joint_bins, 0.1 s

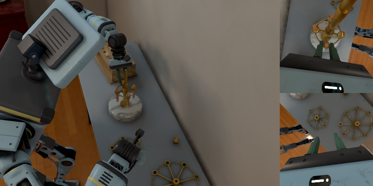R joints 110 54 -76 114 99 -75 -19, 478 -170 223, 9 42 -90, 98 -21 0, 46. L joints -45 96 68 127 103 -60 -31, 407 302 174, 17 -44 -88, -94 -35 0, 21. Torso joints 404. Base. Camera 481 -730 1220, 1 67 -74, 100 3 5

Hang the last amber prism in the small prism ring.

128 128 128 128 128 128 128 107 128 127 128 129 128 128 128 76 128 128 128 128
